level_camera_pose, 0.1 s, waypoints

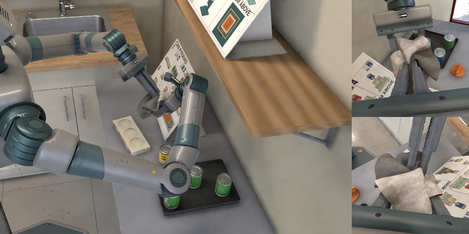R 0 998 1208, -44 78 45, 53 -18 83, 57. L -17 938 1210, 65 68 -34, -58 14 -80, 9. Base. Camera 1225, 4 65 76, 100 -6 0
R500750552456578545553482583057 L496735552565568466442514420009 B500500500

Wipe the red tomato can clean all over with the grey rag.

R500749552456578545548478585047 L489747560571557459443514419006
